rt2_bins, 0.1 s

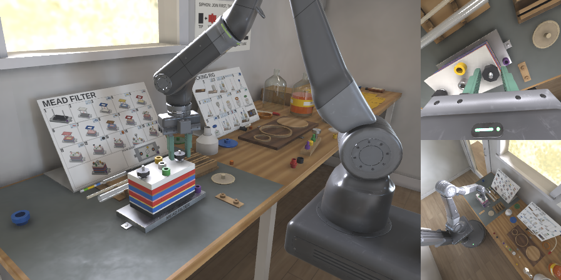R 524 112 143, 0 0 -100, -39 -92 0, 40. Base. Camera -87 732 522, 58 -73 -36, -77 -63 3

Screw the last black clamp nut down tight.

0 128 128 128 128 128 133 214 128 128 128
